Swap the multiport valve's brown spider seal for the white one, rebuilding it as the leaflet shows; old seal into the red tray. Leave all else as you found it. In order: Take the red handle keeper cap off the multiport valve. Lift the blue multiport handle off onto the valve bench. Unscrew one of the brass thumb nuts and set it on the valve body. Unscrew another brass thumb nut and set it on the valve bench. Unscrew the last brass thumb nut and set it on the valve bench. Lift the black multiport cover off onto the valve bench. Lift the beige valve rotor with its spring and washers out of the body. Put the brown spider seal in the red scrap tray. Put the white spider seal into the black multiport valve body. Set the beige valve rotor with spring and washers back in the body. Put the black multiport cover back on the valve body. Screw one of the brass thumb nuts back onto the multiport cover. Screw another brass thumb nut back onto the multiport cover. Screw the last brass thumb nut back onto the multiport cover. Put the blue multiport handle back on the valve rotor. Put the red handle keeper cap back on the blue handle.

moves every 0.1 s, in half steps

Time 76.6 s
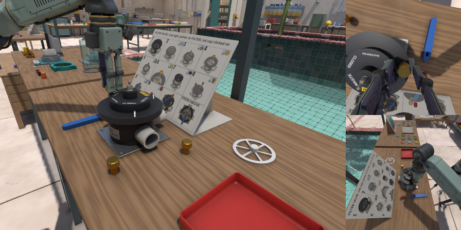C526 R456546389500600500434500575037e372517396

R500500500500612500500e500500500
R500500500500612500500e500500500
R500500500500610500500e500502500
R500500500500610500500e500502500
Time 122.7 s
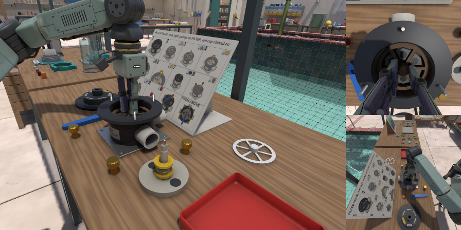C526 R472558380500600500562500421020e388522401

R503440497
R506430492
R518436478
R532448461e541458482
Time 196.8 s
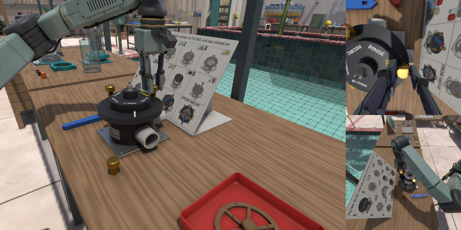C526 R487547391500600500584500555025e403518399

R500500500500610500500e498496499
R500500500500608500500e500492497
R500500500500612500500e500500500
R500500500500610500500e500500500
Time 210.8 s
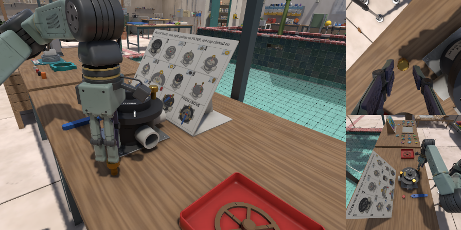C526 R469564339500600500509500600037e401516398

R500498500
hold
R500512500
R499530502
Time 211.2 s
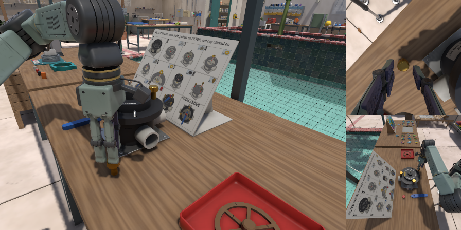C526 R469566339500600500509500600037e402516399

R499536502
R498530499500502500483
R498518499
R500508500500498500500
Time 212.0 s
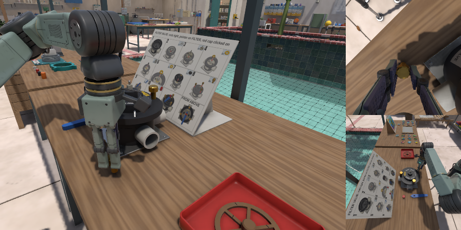C526 R469569340500600500501500600025e401517399

R504446508500438500504e495482493
R506444515500414500500e497486495
R509444520500404500500e490476490
R511444524500402500500e490472487
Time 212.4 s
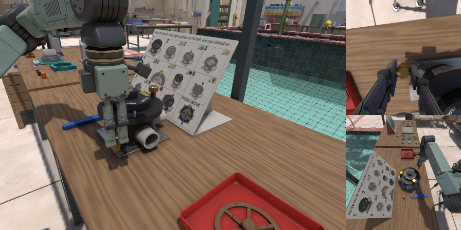C526 R470556343500600500441500581025e400513397

R512448530502404501500e489470486
R515450535500400500500e495480491
R515454535500402500500e501492496
R517456537500404500500e499484492
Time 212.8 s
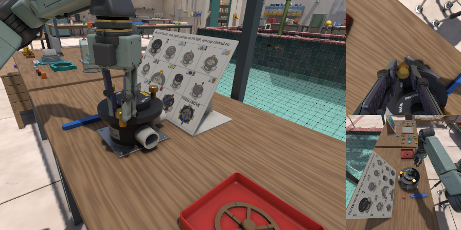C526 R473546351500600499402500519025e398509395

R518458541502402501500e502486491
R517464542502404501500e497478487
R518476541500414500500e488468483
R517488537501424498500e497490495
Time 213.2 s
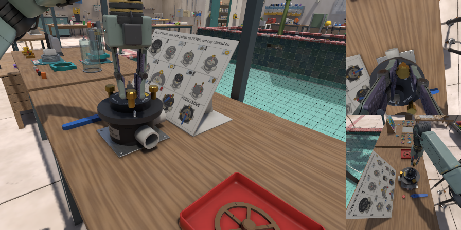C526 R477539360500600499412500452025e397503392

R510508523501450498500e503510505
R504522508500474500500e499510504
R500516500
hold
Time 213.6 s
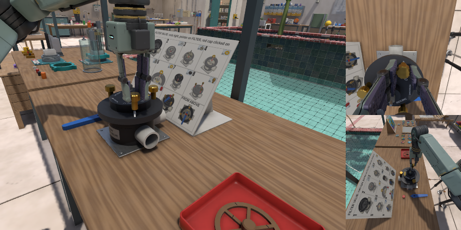C526 R478542362500600500422500437025e397505393

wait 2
R500502500
R499504502
R499506502
R500508500
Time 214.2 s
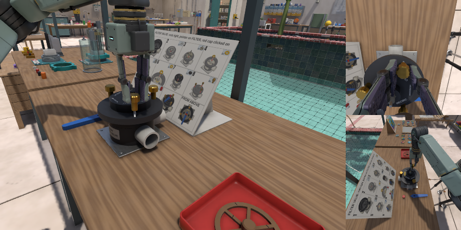C526 R478543362500600500422500438025e397506394

R500508500
R500508500
R500508500
R502508501
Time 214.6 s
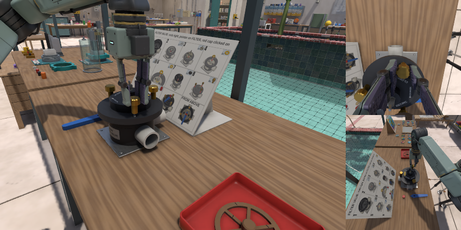C526 R478545362500600500422500438025e397506394

R500508500
R500508500
hold
R500500500500500500500
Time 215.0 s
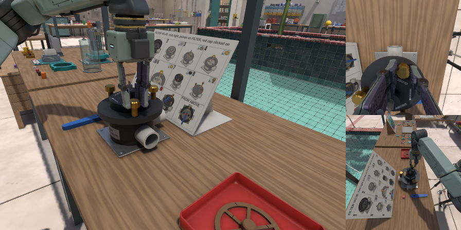C526 R478546362500600499422499438025e397507394

hold
hold
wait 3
R502500501500506500500
R502500501501546498500
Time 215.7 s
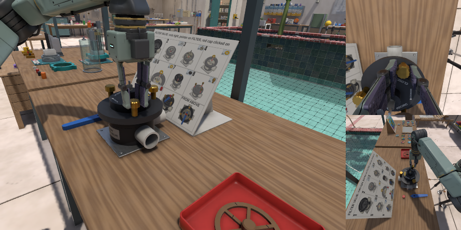C526 R478546362500600500418500442025e397507394

R502500501501588498500
R502500501500608500500
R503500503500610500500e523540516
R503500503498614499500e514522509
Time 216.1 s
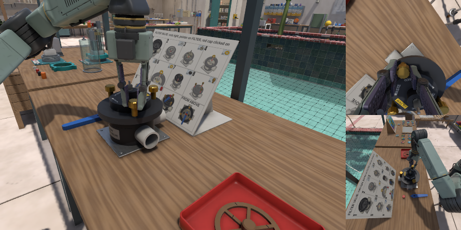C526 R478546362499600500400499508025e401516398

R503500503498610499500e503506503
R503500503501612498500e502502501
R503500503500610497500e502504501
R503500503500610497500e499504502
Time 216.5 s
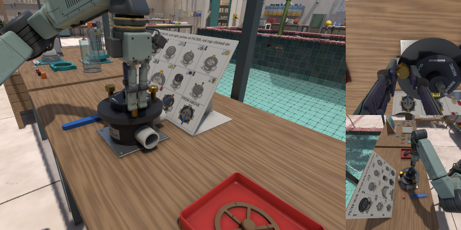C526 R477546362499600500447500585025e402517399

R503500503500612497500e494494498
R504500501500612497500e494492498
R504500501498610499500e504504501
R504500501498612499500e502504501
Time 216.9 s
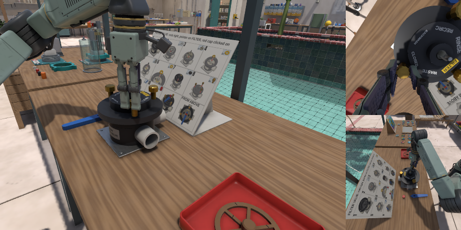C526 R477546362499600500529500596025e402517399

R504500501498610499500e498498499
R503500500498610499500e500500500
R503500500498612499500e500502500
R503500500498612499500e502502501
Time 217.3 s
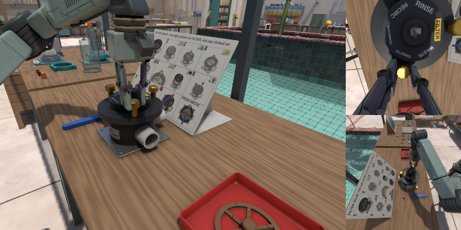C526 R478546362500600500590500543025e402516399

R503500500498614499500e502504501
R501500498498610499500e502504501
R501500498500610500500e497494497
R501500498500612500500e503500500
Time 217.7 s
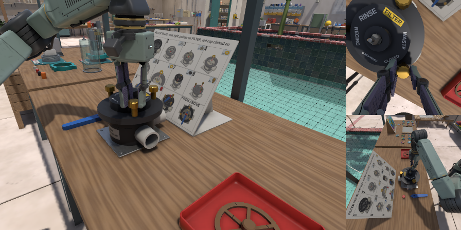C526 R478546362500600500596500471025e402516399

R501500498500610500500e503506503
R500500500499612502500e500498500
R500500500500612500500e495492496
R500500500500612500500e502504501
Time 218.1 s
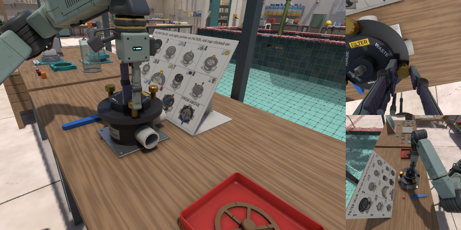C526 R478546362500600500533500406025e402516399

R500500500500602500500
R500500500500564500500
hold
R499500502500504500500
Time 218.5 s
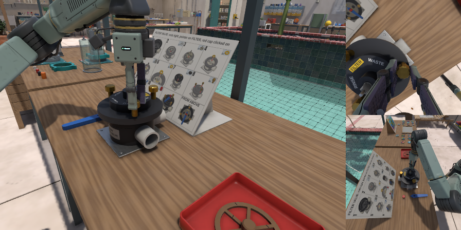C526 R478546362500600500495500400025e404521400

hold
hold
R499500502500452500511e484474492
R499500502500406500500
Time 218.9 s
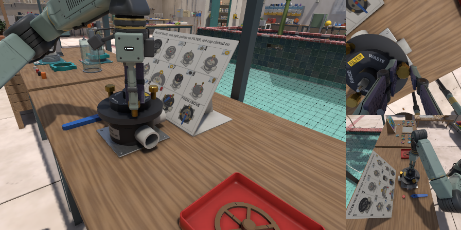C526 R478546362500600500518500402027e403519399

R499500502500390500500
R502500501500390500500e469442475
R500500500500388500500e481464482
R500498500500388500500e494490495
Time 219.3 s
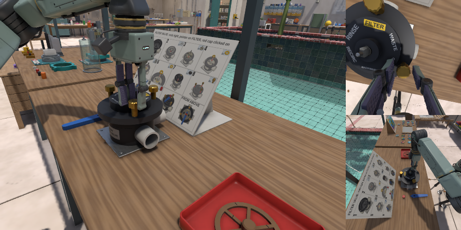C526 R478546362500600500585500447036e397508395

R500500500500390500500e500500500
R500500500500388500500e500498500
R500500500500388500500e502504501
R500500500500390500500e503506503
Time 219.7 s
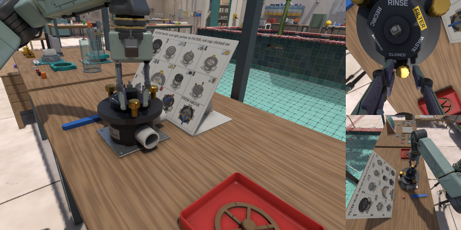C526 R478546362500600500596500528036e397509395

R500500500500390500500e497494497
R500500500500390500500e495492496
R500500500500392500500e500500500
R500500500500390500500e500500500
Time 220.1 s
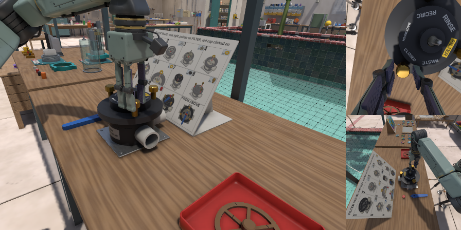C526 R478546362500600500544500590036e397508395

R500500500500388500500e498498499
R500500500502392501500e502502501
R500500500500390500500e503506503
R500500500500390500500e500500500
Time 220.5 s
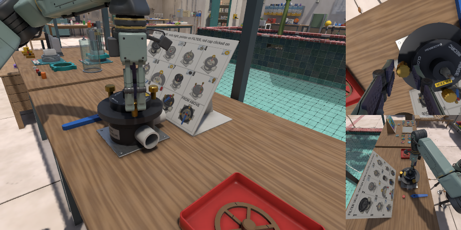C526 R478546362500600500473500596036e397508395

R500500500500390500500e498498499
R500500500500390500500e502502501
R500500500500390500500e503506503
R500500500502390501500e500500500
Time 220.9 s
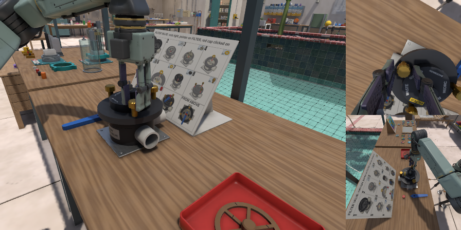C526 R478546362500600500406500535036e397509395

R500500500502388501500e501498498
R500500500500390500500e502502501
R500500500500390500500e492486494
R500500500500396500484e489476486
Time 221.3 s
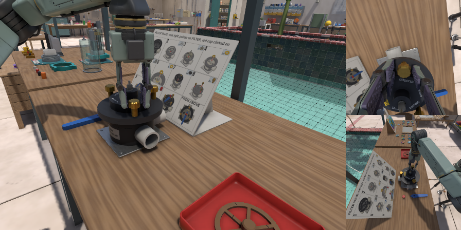C526 R478546362500600500407500464036e397507394

R500500500500434500500
R500500500500484500500
R500500500500540500500e513526516
R502500501500588500500
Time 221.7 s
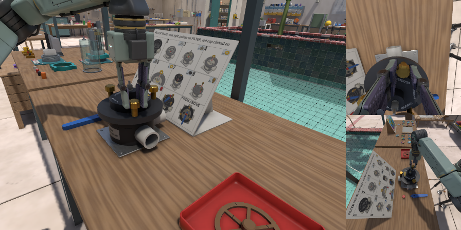C526 R478546362500600500410500457025e396507394

R502500501500610500500
R502500501498612499493
R502500501498612499504e516530513
R502500501498614499500e505510504
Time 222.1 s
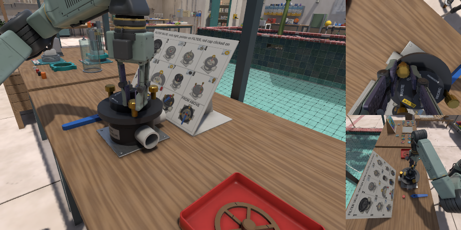C526 R478546362500600500407500537025e402516399

R502500501500614500500e502504501
R502500501500614500500e502502501
R502500501498612499500e496496499
R502500501498612499500e502504501
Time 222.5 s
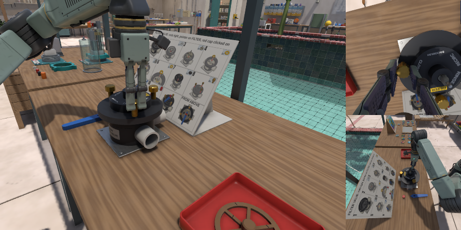C526 R478546362500600500466500594025e402516399

R502500501498612499500e503508503
R502500501498612499500e498498499
R502500501498610499500e494494498
R502500501498612499500e502504501
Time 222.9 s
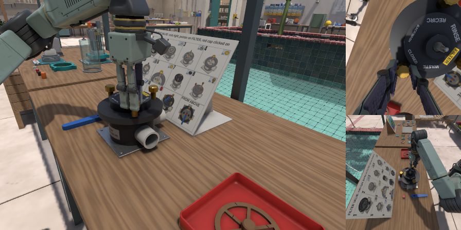C526 R478546362500600500548500588025e401516399

R502500501500612500500e503504503
R502500501500610500500e500498500
R502500501500614500500e498498499
R502500501500612500500e500500500
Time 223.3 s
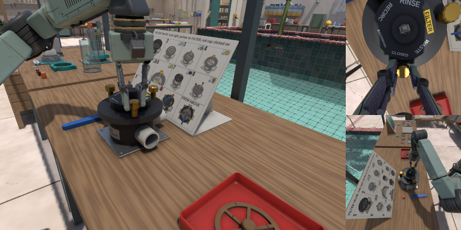C526 R478546362500600500594500533025e402517399

R502500501500612500500e500502500
R502500501500612500500e502502501
R502500501499610502500e499502502
R502500501499612502500e497494497
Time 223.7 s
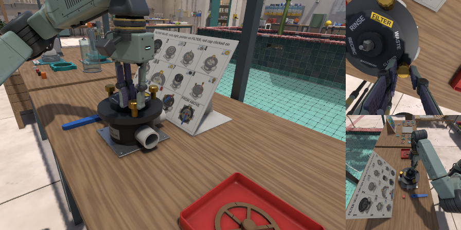C526 R478546362500600500582500443025e402517399

R502500501500610500500e502504501
R502500501500610500500e503506503
R502500501500612500500e498496499
R502500501498602499500e503506503
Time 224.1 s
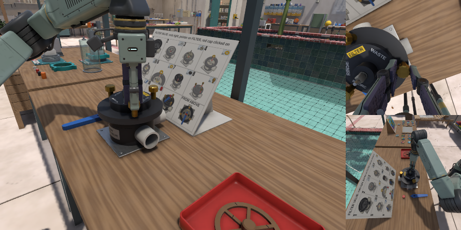C526 R478546362499600500513500401025e402517399

R502500501498566499500
hold
hold
R502500501500500500500
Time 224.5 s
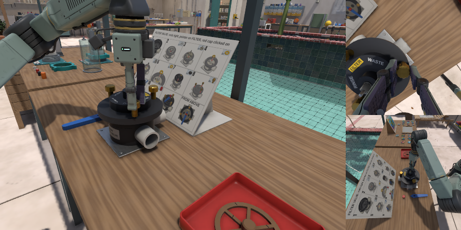C526 R478547362500600500494500400025e403519399

hold
R500500500
hold
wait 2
R502500501500454500512
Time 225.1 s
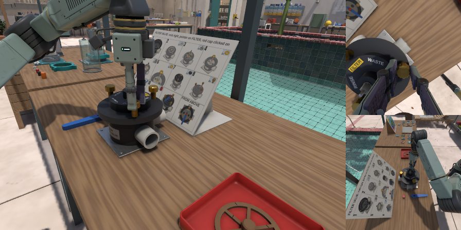C526 R478547362500600500494500400025e403519399

R502500501500406500500
R502498501501388498500e466442475
R500500500501390498500e474458481
R500500500500388500500e489482491
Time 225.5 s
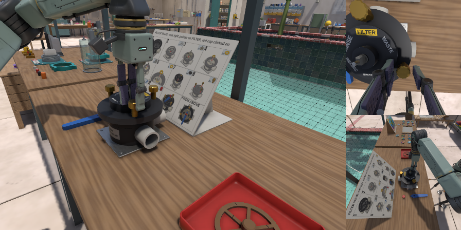C526 R478547362500600500573500431037e398509395

R500500500498392499500e496496499
R500500500500390500500e496496499
R500500500500390500500e497496497
R500500500500388500500e498498499
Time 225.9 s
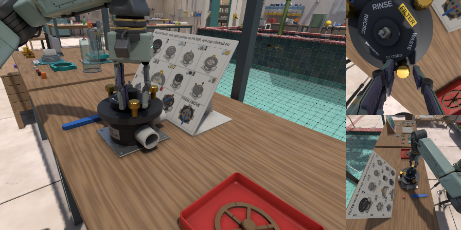C526 R478547362500600500600500496037e397508395

R500500500500388500500e502504501
R500500500500390500500e503506503
R500500500500390500500e500500500
R500498500500390500500e498496499
